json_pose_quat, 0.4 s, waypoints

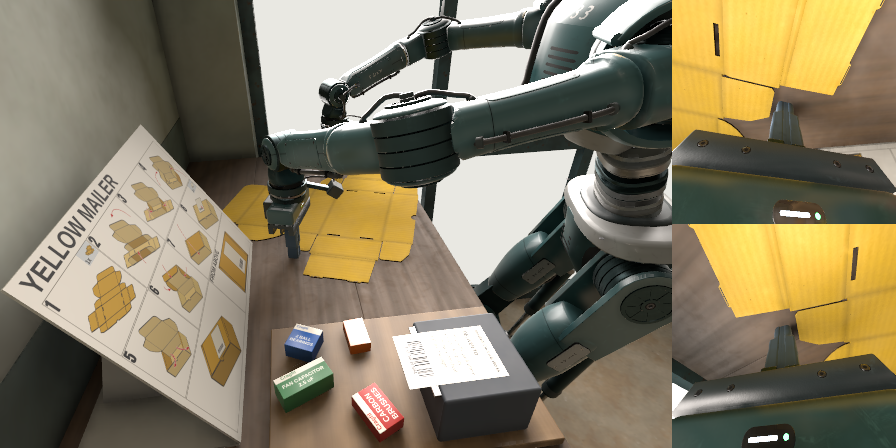R 552 -196 832, 1 1 -100, -1 100 1, 0. L 551 176 832, 0 0 -100, -1 100 0, 0. Base. Camera 314 782 1296, 20 -82 -53, -97 -22 -3
{"right": {"position": [0.552, -0.196, 0.832], "rotation": [0.004, -0.006, 1.000, 0.003], "gripper": 0.000}, "left": {"position": [0.551, 0.176, 0.832], "rotation": [0.000, 0.006, -1.000, 0.000], "gripper": 0.000}, "base": [0.000, 0.000, 0.000]}

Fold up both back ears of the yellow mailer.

{"right": {"position": [0.552, -0.183, 0.833], "rotation": [0.005, -0.006, 1.000, 0.003]}, "left": {"position": [0.550, 0.164, 0.833], "rotation": [0.000, 0.006, -1.000, 0.001]}}
